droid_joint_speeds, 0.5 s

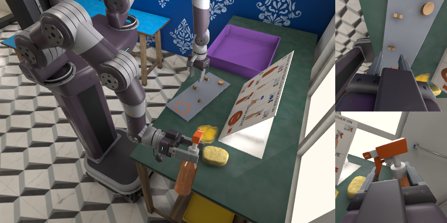R joints -5 57 60 64 -1 -94 -28, 567 -137 180, 99 11 3, 8 -88 47, 76. L joints 21 40 38 94 0 8 53, 377 310 96, 0 0 -100, 96 -27 0, 46. Torso joints 820. Base. Camera 656 -504 814, -31 57 -76, 88 48 0

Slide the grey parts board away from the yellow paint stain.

[0.10, 0.21, -0.13, -0.21, -0.17, 0.13, -0.47, 0.30, 0.00, 0.00, 0.00, 0.00, 0.00, 0.00, 0.00, 0.51, 0.000, 0.000, 0.000, 0.000]
